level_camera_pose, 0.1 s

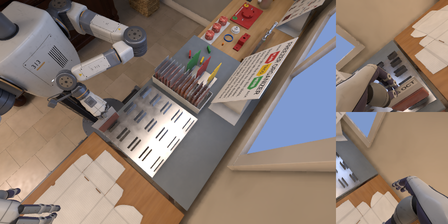R -331 441 -75, 0 100 0, 93 0 -37, 96, tips 15 -12 123, 21 106 124, 4 106 125, -13 107 122, -28 104 102. L -314 710 243, 2 100 -2, -77 2 63, 0, tips 15 -42 124, 24 -52 125, 7 -52 125, -10 -42 56, -22 -42 51. Base. Camera 906, 1 94 35, 100 -1 0
R417610231500600500593500463096t500500500i500500500m500500500r500500500l500500500 L421678311502600498423502563000t500500500i500500500m500500500r500500500l500500500 B500500500

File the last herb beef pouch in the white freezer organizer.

L426664312504600496423506563000t506460474i494521488m497522485r500500501l501501501
